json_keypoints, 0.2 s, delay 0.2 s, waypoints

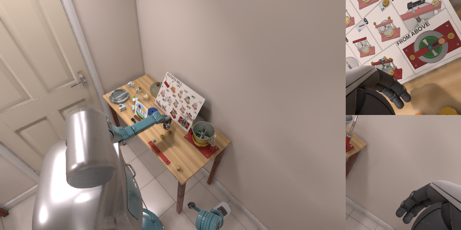R 458 -164 290, -2 2 -100, 95 32 -2, 40, tips 16 20 124, 24 75 125, 7 75 125. L 405 562 44, 1 0 -100, -64 -77 -1, 40, tips 15 -19 124, 24 -74 125, 7 -75 125. Base. Camera 211 -335 1211, 17 64 -75, 97 -25 0
{"right": {"points": [460.7, -165.7, 410.2, 429.4, -173.3, 290.8, 486.4, -154.0, 289.8], "thumb": [15.6, 19.5, 124.2], "index": [23.9, 74.6, 125.5], "middle": [6.8, 74.8, 125.3]}, "left": {"points": [404.2, 562.1, 164.2, 385.9, 539.2, 44.0, 424.3, 585.3, 44.3], "thumb": [15.2, -19.4, 123.9], "index": [24.2, -74.1, 125.0], "middle": [6.7, -74.7, 125.1]}, "base": [0.0, 0.0, 0.000]}

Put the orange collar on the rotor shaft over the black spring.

{"right": {"points": [460.3, -166.6, 410.1, 429.7, -173.5, 290.4, 486.7, -154.2, 289.9], "thumb": [15.5, 19.7, 124.2], "index": [23.7, 74.2, 125.5], "middle": [6.7, 74.9, 125.3]}, "left": {"points": [404.7, 562.1, 134.1, 386.5, 539.8, 13.9, 424.7, 585.3, 14.4], "thumb": [15.3, -19.2, 123.9], "index": [24.1, -74.2, 125.0], "middle": [6.7, -74.7, 125.0]}, "base": [-0.1, 0.6, 0.000]}
